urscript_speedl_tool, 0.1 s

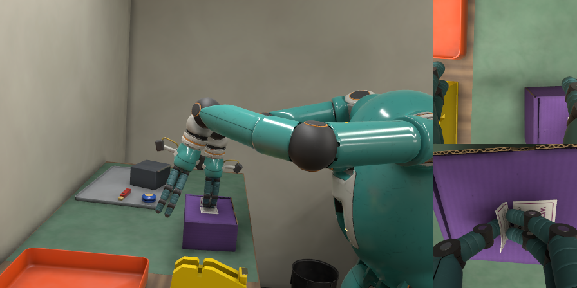R 16 452 1211, -3 99 13, 6 13 -99, 1, tips 0 -9 144, 12 10 146, -12 9 146. L -88 377 1017, -34 94 4, 2 -4 100, 126, tips 0 75 145, 12 -74 147, -12 -74 147. Base. Camera 548, 2 22 97, 100 -8 0

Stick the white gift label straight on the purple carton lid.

speedl(in_tool([0.001, -0.017, 0.005, 0.00, 0.00, 0.00]), a=5) # right
rq_move(219) # right
set_thumb([0.000, -0.049, 0.001]) # right
set_index([0.000, 0.049, 0.007]) # right
set_middle([0.000, 0.064, -0.003]) # right
speedl(in_tool([0.000, 0.000, 0.000, 0.00, 0.00, 0.00]), a=5) # left
rq_move(0) # left
set_thumb([0.000, 0.000, 0.000]) # left
set_index([0.000, 0.000, 0.000]) # left
set_middle([0.000, 0.000, 0.000]) # left
set_base([0.000, 0.000, 0.00])
